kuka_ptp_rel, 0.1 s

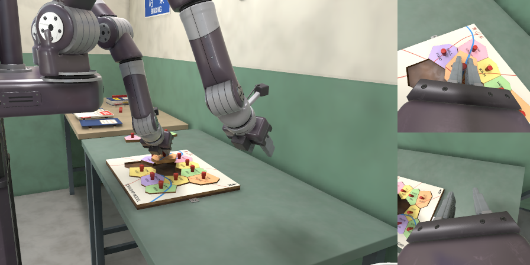R joints 44 25 63 71 92 46 27, 470 -366 191, 70 33 -64, 43 -91 0, 42. L joints -53 47 73 45 113 -58 163, 382 54 74, 51 62 -60, 77 -64 0, 13. Torso joints 839. Base. Camera -36 -1005 431, 45 86 -25, 89 -46 2

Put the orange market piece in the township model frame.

L: PTP_REL {A1 -0.14, A2 0.25, A3 0.02, A4 -0.13, A5 0.04, A6 0.01, A7 0.18}
L: GRIP(0.0)
